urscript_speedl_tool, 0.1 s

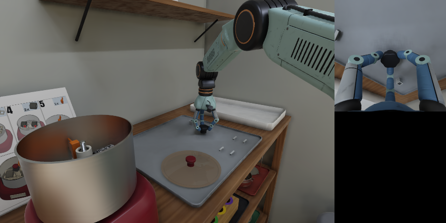R 157 340 766, -1 100 1, -88 -1 48, 36, tips 0 -27 146, 23 13 146, -22 13 146. Base. Camera 385, -1 33 95, 100 2 0

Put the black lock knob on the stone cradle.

speedl(in_tool([0.076, 0.014, -0.144, -0.01, 0.00, -0.58]), a=5)
rq_move(216)
set_thumb([0.000, 0.000, 0.000])
set_index([0.000, 0.000, 0.000])
set_middle([0.000, 0.000, 0.000])
set_base([0.000, 0.000, 0.00])
